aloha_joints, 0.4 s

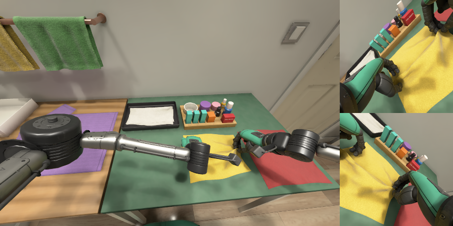R joints 82 100 -103 133 44 -37 46, 386 -326 814, -1 1 -100, 99 14 -1, 0, tips 17 45 121, 23 59 125, 5 56 124, -10 43 56, -22 42 51. L joints 79 7 -102 105 30 -84 94, 387 -132 794, 1 0 -100, -98 21 -1, 29, tips 16 -28 123, 24 -73 125, 6 -71 124, -10 -41 64, -21 -39 58. Torso joints 228. Base. Head -5 36. Camera 149 -8 1282, 71 -7 -70, -9 -100 1
[1.383, 0.120, -1.772, 1.838, 0.530, -1.460, 1.645, 0.31, 0.016, -0.028, 0.123, 0.024, -0.073, 0.125, 0.006, -0.071, 0.124, -0.010, -0.041, 0.064, -0.021, -0.039, 0.058, 1.429, 1.737, -1.791, 2.319, 0.770, -0.653, 0.811, 0.00, 0.017, 0.045, 0.121, 0.023, 0.059, 0.125, 0.005, 0.056, 0.124, -0.010, 0.043, 0.056, -0.022, 0.042, 0.051, 0.228, 0.000, 0.000, 0.000, -0.087, 0.630]

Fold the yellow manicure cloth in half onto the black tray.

[1.381, 0.118, -1.770, 1.811, 0.531, -1.443, 1.631, 0.00, 0.018, -0.052, 0.116, 0.022, -0.057, 0.121, 0.006, -0.057, 0.120, -0.010, -0.041, 0.060, -0.020, -0.039, 0.055, 1.429, 1.737, -1.791, 2.319, 0.770, -0.653, 0.810, 0.00, 0.018, 0.064, 0.112, 0.021, 0.045, 0.120, 0.005, 0.045, 0.118, -0.010, 0.043, 0.056, -0.021, 0.041, 0.051, 0.228, 0.000, 0.000, 0.000, -0.087, 0.628]
